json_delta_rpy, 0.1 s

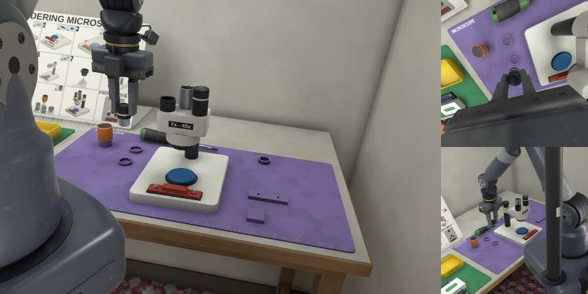R 433 200 915, 0 0 -100, 33 -94 0, 27. Base. Camera -58 -331 1177, 78 46 -43, 54 -84 9

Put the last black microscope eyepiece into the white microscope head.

{"arm": {"position": {"x": -1.5, "y": -10.1, "z": 18.3}, "rotation": {"roll": 0.0, "pitch": 0.0, "yaw": -2.7}, "grip": 0.17}}
